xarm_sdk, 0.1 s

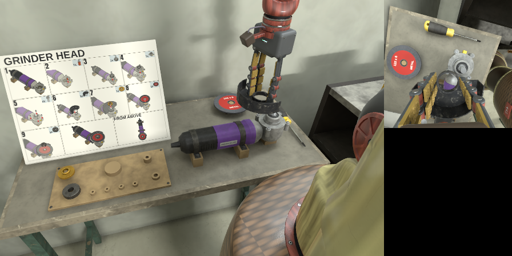R 459 -156 961, 1 1 -100, -99 -13 -1, 48. Camera -31 256 1345, 71 -29 -64, -39 -92 -2
arm.set_servo_cartesian([459.0, -155.9, 960.9, -179.3, 0.3, -82.4])
arm.set_gripper_position(312)

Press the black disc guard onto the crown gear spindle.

arm.set_servo_cartesian([431.6, -164.9, 960.0, -179.8, 0.1, -96.0])
arm.set_gripper_position(253)
